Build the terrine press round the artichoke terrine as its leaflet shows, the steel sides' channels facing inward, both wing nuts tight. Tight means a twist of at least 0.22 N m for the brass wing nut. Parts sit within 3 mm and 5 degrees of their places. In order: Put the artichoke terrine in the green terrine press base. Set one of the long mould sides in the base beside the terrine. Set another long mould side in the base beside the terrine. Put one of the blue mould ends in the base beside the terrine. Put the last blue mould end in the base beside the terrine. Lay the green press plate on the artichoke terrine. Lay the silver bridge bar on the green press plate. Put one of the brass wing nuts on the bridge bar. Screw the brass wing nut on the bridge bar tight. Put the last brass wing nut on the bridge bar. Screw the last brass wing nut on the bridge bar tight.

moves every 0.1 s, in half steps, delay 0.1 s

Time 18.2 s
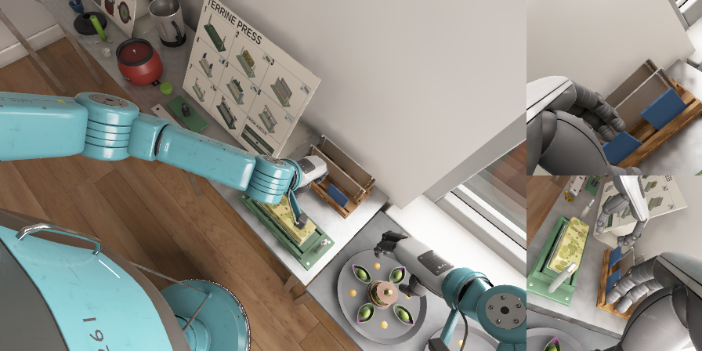C564 R564646273500600500461500592055t515512624i524581625m506582625e551580188 L529662323507600506428509431040t515481624i523426625m507426625e437603321

Re510524491 Le502534516
Re508526490 Le502534516
R500498500500498500500e509524493 Le505534515
R500500500e509524493 Le505534515
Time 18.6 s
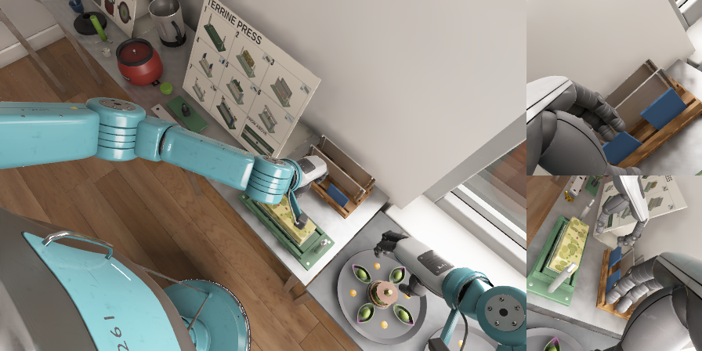C564 R564646273500600500461500592055t515512624i524581625m506582625e553585187 L529662323507600506428509431040t515481624i523426625m507426625e437610325

Re509526493 Le507534516
Re509528493 Le509534516
Re509528493 Le509534514
Re509528495 Le510534513
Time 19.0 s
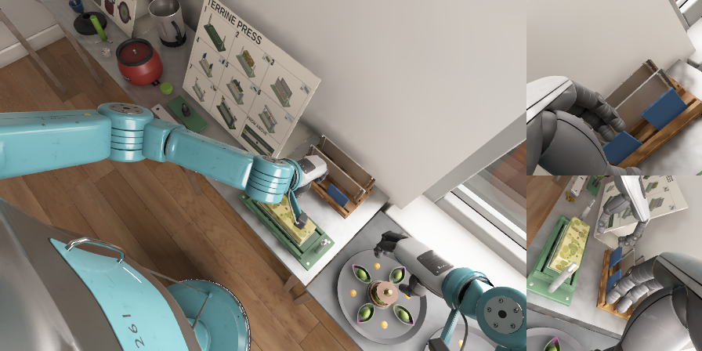C564 R564646273500600500460500592055t515512624i524581625m506582625e555590185 L529662323507600506428509431040t515481624i523426625m507426625e438618329

Re509526495 Le510532513
Re509526495 L500500500e512532513
Re508528497 Le512532513
Re508528497 Le513532511
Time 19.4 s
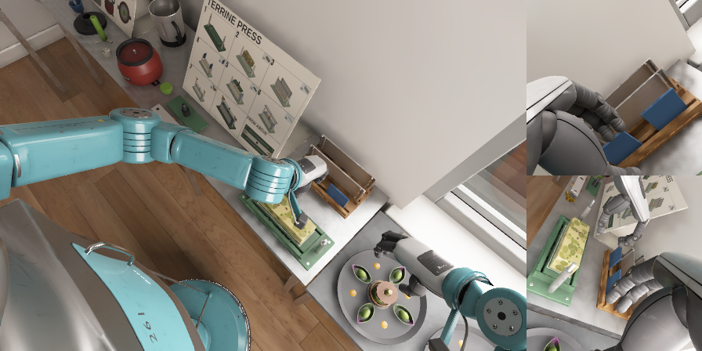C564 R564646274500600500460500592055t515512624i524581625m506582625e557596184 L529662323507600506428509431040t515481624i523426625m507426625e440625331

Re508528497 Le515530512
Re509528499 Le515530512
Re509528499 Le515530512
Re509528499 Le517530511
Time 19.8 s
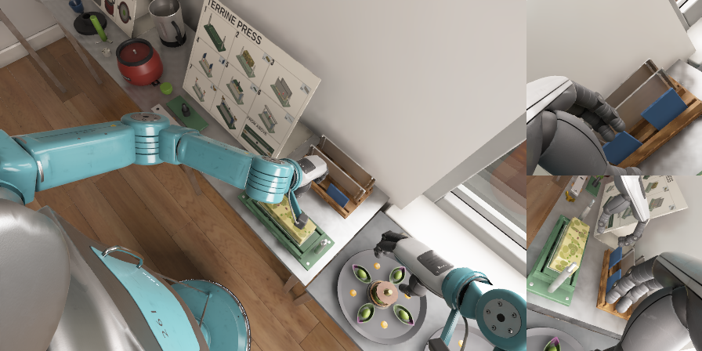C564 R564646274500600500460500592055t515512624i524581625m506582625e559602184 L529662323507600506428509431040t515481624i523426625m507426625e442631334

Re509528499 Le517532511
Re508530501 Le520530510
R500500500e510530502 Le520530510
Re510530502 Le522530511
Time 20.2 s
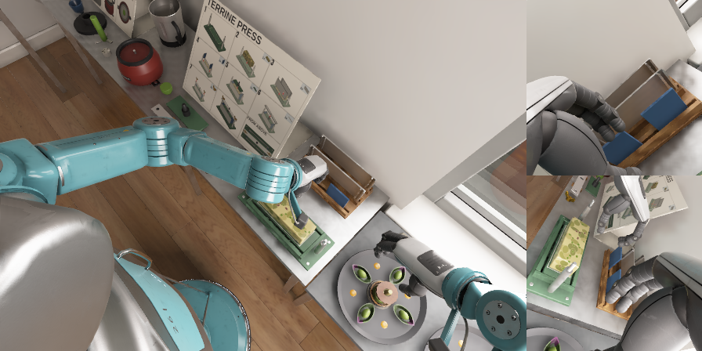C564 R564646274500600500460500592055t515512624i524581625m506582625e561608184 L529662323507600506428509431040t515481624i523426625m507426625e445638337

Re509530504 L500502500e522530511
Re509530504 Le522528509
Re510528506 Le522526509
R500502500e510528506 Le522524509
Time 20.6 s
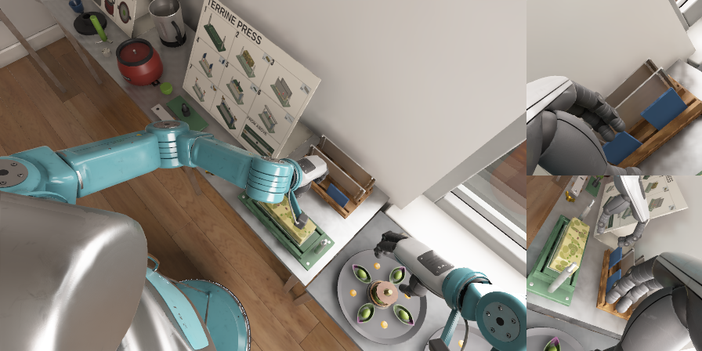C564 R564646273500600500460500592055t515512624i524581625m506582625e563614185 L529662323507600506428509431040t515481624i523426625m507426625e449644339

Re509524506 Le521522506
Re507520505 Le517518505
Re507518505 Le516514504
Re507516505 L500502500e514514503
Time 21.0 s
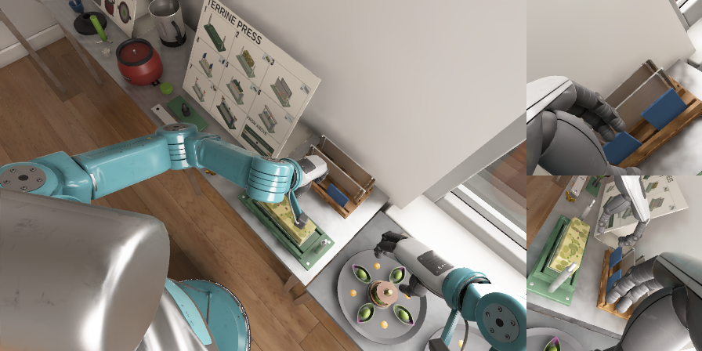C564 R564646273500600500460500592055t515512624i524581625m506582625e565619186 L529662323507600506428509431040t515481624i523426625m507426625e454649341

Re505514504 Le514512503
R500502500e505512504 Le512510503
Re504510501
L500502500
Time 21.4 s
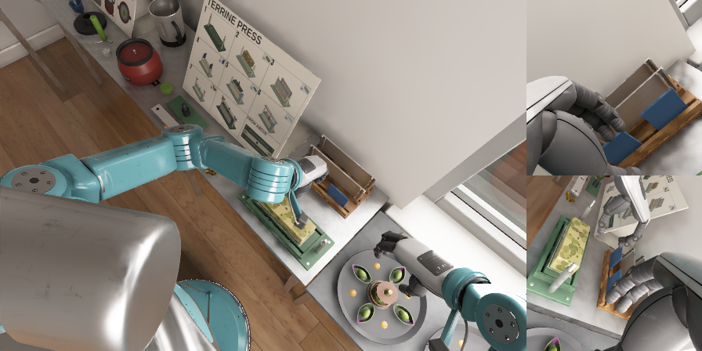C564 R564646273500600500460500592055t515512624i524581625m506582625e566622187 L529662323507600506428509431040t515481624i523426625m507426625e456652342

Re501508503 Le506504500
R500502500
hold
hold
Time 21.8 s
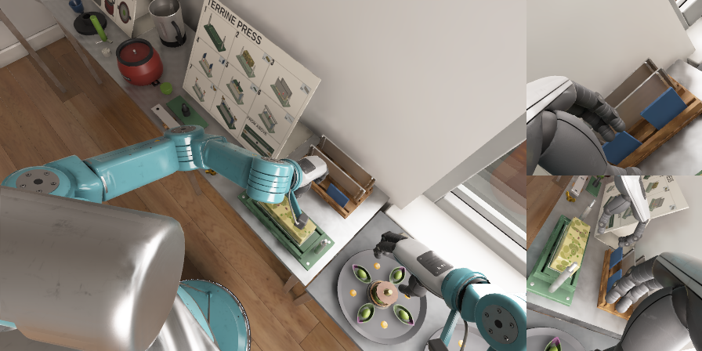C564 R564646273500600500460500592055t515512624i524581625m506582625e566623187 L529662323507600506428509431040t515481624i523426625m507426625e457653342

hold
hold
L521502517t500499500m500501500e503480514
L544502537t500493500i500506500m500507500e505454526
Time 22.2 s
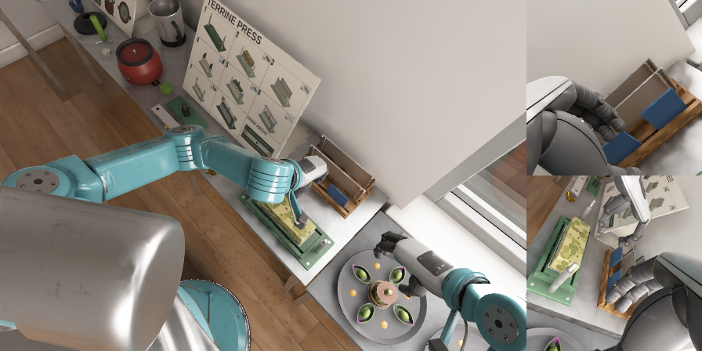C564 R564646273500600500460500592055t515512624i524581625m506582625e566623187 L529662323507600506428509431040t515481624i523426625m507426625e457653342

L567500559501500503500t500488500i500511500m500511500e509430532
L582500571i500511500m500510500e515436517
L581510573t500496500i500501500m500501500e520462499
L570524562t500501500i500501500m500501500e518486488
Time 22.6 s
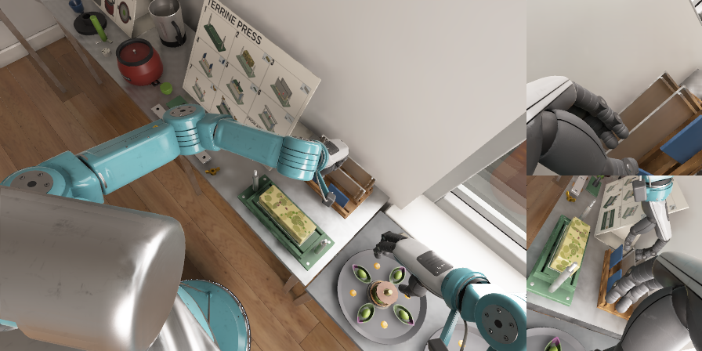C564 R564646273500600500460500592055t515512624i524581625m506582625e566624187 L543663336505600507428508431019t515470624i523436625m507436625e460641347

L545536539t500501500e509504488
L519536516t501493498i500505499m500505499
L506526502t500499500i500501500m500501500
Lt500497500i500501500m500501500
